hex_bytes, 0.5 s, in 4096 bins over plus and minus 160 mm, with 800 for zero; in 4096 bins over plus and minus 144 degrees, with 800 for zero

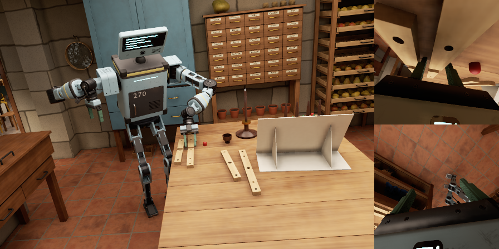R -616 540 1643, 0 100 0, -71 0 70, 110. L -61 749 1575, -1 76 -65, 100 -1 -3, 47. Base. Camera 1567, -4 36 93, 99 11 0

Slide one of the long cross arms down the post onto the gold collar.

8008008008008008000007FF7FF804800800800EFB800800800
